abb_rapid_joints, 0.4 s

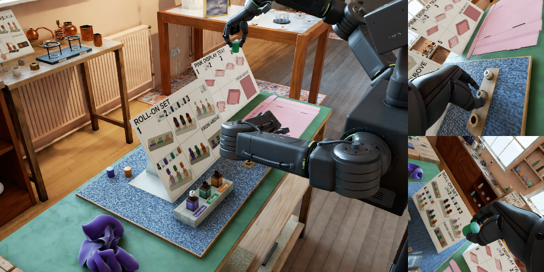R joints 126 34 -99 74 108 -72 12, 595 -142 1303, 0 0 -100, 87 50 0, 18, tips 13 23 105, 20 54 105, 5 54 105, -9 36 47, -18 35 42. L joints 81 0 -107 83 47 -53 68, 497 -160 899, 0 0 -100, -83 56 0, 12, tips 13 -22 104, 13 -57 105, 5 -37 62, -8 -34 55, -18 -33 50. Torso joints 766. Base. Camera -43 885 1678, 51 -68 -52, -80 -60 0
T_ROB_R: MoveAbsJ [125.6,34.5,-99.2,74.5,107.7,-72.2,12.0], vmax, fine, tool0;
T_ROB_R: g_MoveTo 18.4;
T_ROB_R: Set_thumb [13.3,23.1,104.8];
T_ROB_R: Set_index [20.0,54.5,104.9];
T_ROB_R: Set_middle [5.4,53.7,104.7];
T_ROB_R: Set_ring [-8.9,35.9,46.8];
T_ROB_R: Set_little [-18.4,35.3,42.4];
T_ROB_L: MoveAbsJ [80.7,-0.5,-106.5,82.7,46.6,-53.4,68.4], vmax, fine, tool0;
T_ROB_L: g_MoveTo 12.0;
T_ROB_L: Set_thumb [12.5,-22.0,104.2];
T_ROB_L: Set_index [12.7,-56.6,105.5];
T_ROB_L: Set_middle [5.5,-36.6,61.8];
T_ROB_L: Set_ring [-8.2,-34.1,55.0];
T_ROB_L: Set_little [-18.1,-32.7,50.3];
Set_torso [765.5];
Set_base [0.0,0.0,0.0];

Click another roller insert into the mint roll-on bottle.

T_ROB_R: g_MoveTo 3.3;
T_ROB_R: Set_thumb [15.0,36.2,101.6];
T_ROB_R: Set_index [18.7,46.7,103.1];
T_ROB_R: Set_middle [5.2,48.9,103.1];
T_ROB_R: Set_ring [-8.7,35.8,47.0];
T_ROB_R: Set_little [-18.0,35.3,42.2];
T_ROB_L: MoveAbsJ [80.4,-0.4,-106.7,82.6,46.2,-53.3,68.6], vmax, fine, tool0;
T_ROB_L: g_MoveTo 3.8;
T_ROB_L: Set_thumb [12.6,-26.8,104.2];
T_ROB_L: Set_index [13.7,-47.9,105.6];
T_ROB_L: Set_middle [5.5,-36.5,61.5];
T_ROB_L: Set_ring [-8.2,-34.2,54.4];
T_ROB_L: Set_little [-17.9,-32.6,50.3];
Set_base [0.0,0.1,0.0];
